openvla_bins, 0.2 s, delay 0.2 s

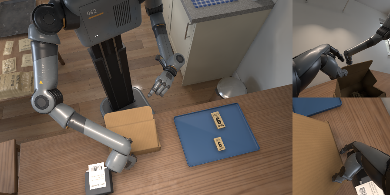R -104 269 1038, -35 -19 92, 64 66 38, 53, tips 17 -1 124, 28 94 125, 6 44 75, -13 40 67. L 24 -15 987, -61 77 16, -5 -25 97, 16, tips 17 -24 124, 26 -69 125, 6 -44 75, -13 -40 66. Base. Camera 1147, -3 -47 -88

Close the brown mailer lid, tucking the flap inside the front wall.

128 128 128 128 128 128 137 128 128 128 128 128 128 128 128 128 128 128 128 113 128 120 80 182 130 43 128 128 128 128 128 128 128 128 128 128 128 128 128 128 128
